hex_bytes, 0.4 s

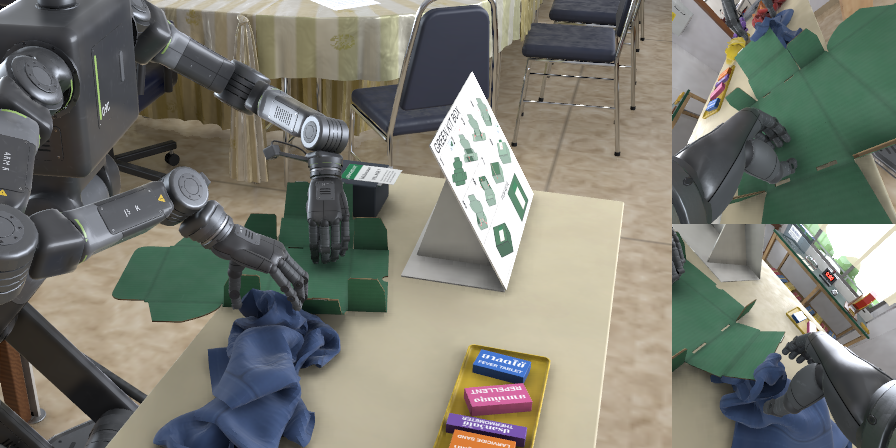R -107 761 1235, 10 99 0, 99 -10 2, 80, tips 15 -2 125, 21 93 126, 4 93 126, -13 92 122, -28 94 107. L -33 851 1548, 0 100 0, -4 0 100, 26, tips 16 -26 124, 21 -67 125, 4 -67 125, -12 -68 122, -28 -69 110. Base. Camera 869, 0 46 89, 100 0 0

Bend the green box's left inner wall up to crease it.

8047FF8138008008004F78038418007FF7BC8008017AE7FD8017AF80080C79280F800800800800800800C1E8008008007F07FB7FF800800800800800800800800800800800800
